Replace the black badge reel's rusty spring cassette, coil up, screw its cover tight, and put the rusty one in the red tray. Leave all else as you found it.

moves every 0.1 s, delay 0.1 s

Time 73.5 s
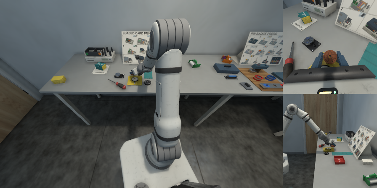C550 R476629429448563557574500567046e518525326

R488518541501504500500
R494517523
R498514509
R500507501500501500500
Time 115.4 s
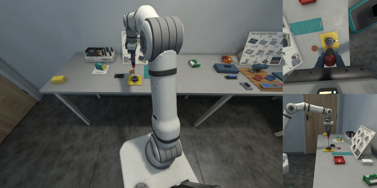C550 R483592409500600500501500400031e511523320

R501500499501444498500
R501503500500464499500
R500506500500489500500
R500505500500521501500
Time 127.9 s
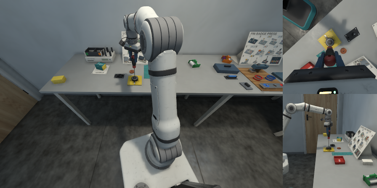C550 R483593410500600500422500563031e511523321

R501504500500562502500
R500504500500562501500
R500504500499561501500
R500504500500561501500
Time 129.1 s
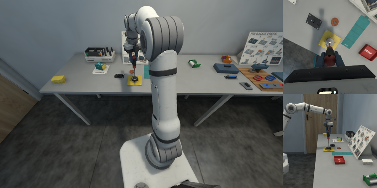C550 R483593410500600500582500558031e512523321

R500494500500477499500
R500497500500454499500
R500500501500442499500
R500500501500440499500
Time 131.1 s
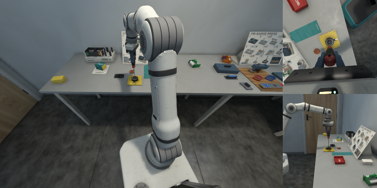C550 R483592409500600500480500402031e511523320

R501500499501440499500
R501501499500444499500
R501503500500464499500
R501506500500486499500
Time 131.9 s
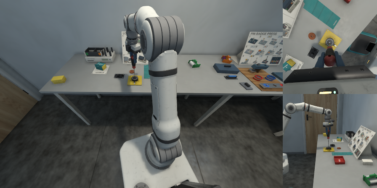C550 R483593409500600501562501421031e511523320

R499504500499524500500
R499504500499549501500
R499504501499561501500
R499504501499562502500
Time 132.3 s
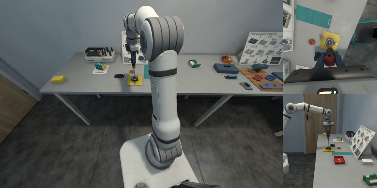C550 R483593409500600501523501403031e511523320

R499504501499562502500
R499504501499562502500
R499504501499563502500
R499504501499563502500
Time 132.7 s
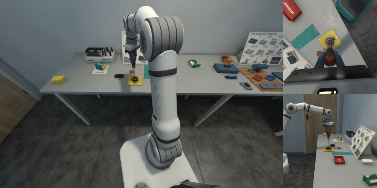C550 R483593410500600501440501420031e511523321

R500504501499563502500
R500504501499560502500
R500504501499547501500
R500504501499532501500
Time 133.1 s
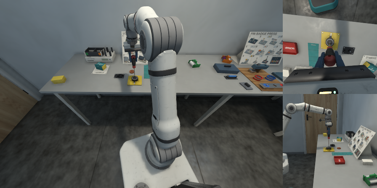C550 R483593410500600500400501490031e511523321

R500504500500525501500
R500504500500523501500
R500500500500499500500
hold
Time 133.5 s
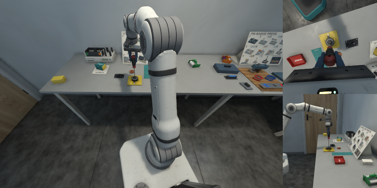C550 R483593410501600501402500521031e511523321

hold
R500500500500501500500
hold
hold
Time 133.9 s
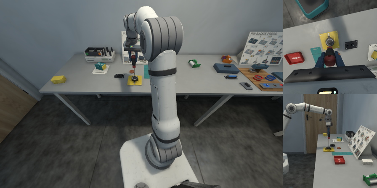C550 R483593410500600500401500512031e511523321

R500494500
R500487500
R508479501502505501500
R519476504505511503500
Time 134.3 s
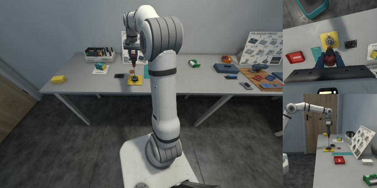C550 R483590410500600500401500512031e511523321

R536478510508521505500
R549482518509529506500
R556488524509536507500
R557492525509539508500
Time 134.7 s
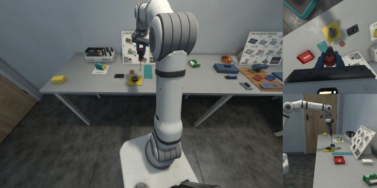C550 R499581416495599512411491544031e517520317

R554495524509540509500
R552497523509540510500
R550500522508540511500
R548502522508539512500
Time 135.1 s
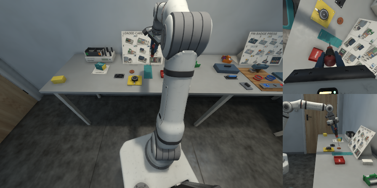C550 R521580426494596527451473583031e524520316

R547504522508539513500
R545505522508539513500
R544507522508539514500
R544507522509538515500
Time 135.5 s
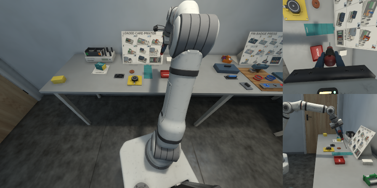C550 R540582436496591540509460591031e530521318

R544509523510538517500
R544510524510537517500
R544511525510537518500
R545513527511536519500
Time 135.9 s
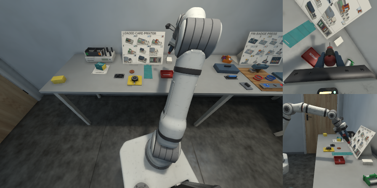C550 R559586446500585553563459566031e536524323

R546516529511535520500
R547519531512535520500
R548522533512533519500
R548525534512530518500
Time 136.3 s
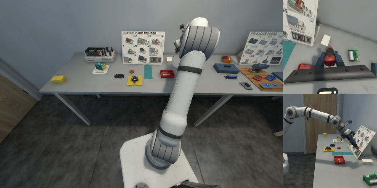C550 R578593458507577563595476519031e544530331

R545530532511525516500
R538535529509521513500
R525534520506514509500
R512532511503507505500
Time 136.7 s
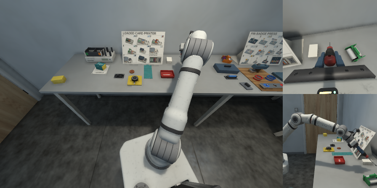C550 R595606470515571569598497482031e553543343

R502525500501503502500
R498521491
R495523485
R495531481
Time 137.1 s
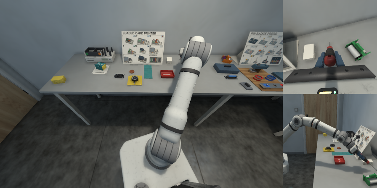C550 R597616470516569570598500478032e555546346

R496536482
R497537484
R498537488497500500500
R499533492
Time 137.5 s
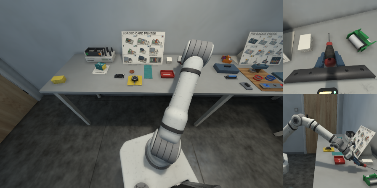C550 R595630463515569570598500478032e554545345

R499526494
R500519496
R499513496
hold
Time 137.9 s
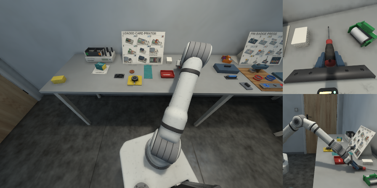C550 R595638462516569571598500478032e555547346

R499504498
hold
R500500500500500500500
hold
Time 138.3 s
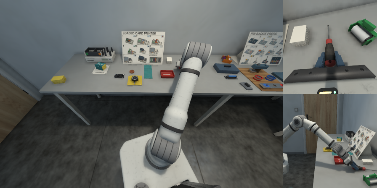C550 R595639462516570570598500478031e556548347

hold
hold
hold
R500500500500500500531
hold
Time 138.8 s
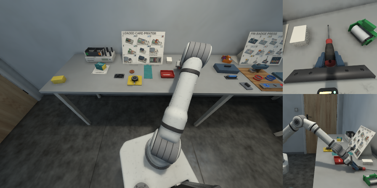C550 R595639462516570570598500478031e555548347

hold
hold
hold
hold
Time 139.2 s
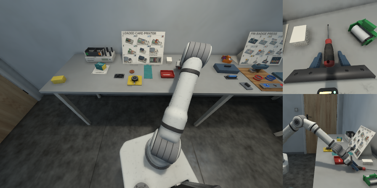C550 R594639462516570570598500478058e555548347

hold
hold
R500495500
R500486499499500501500
R497476499499499501500
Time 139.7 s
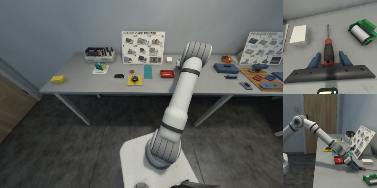C550 R594638462516570570598500478062e555547346

R494470498500498500500
R481468497501496500500
R461470494501493500500
R445474493501490500500
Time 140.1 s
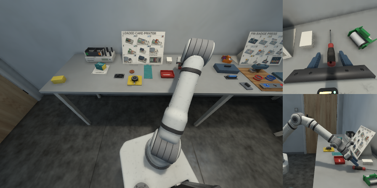C550 R591627461513570570598500481062e553542342

R436481491501488500500
R434488491501486501500
R432493490501485501500
R432496490502484501500
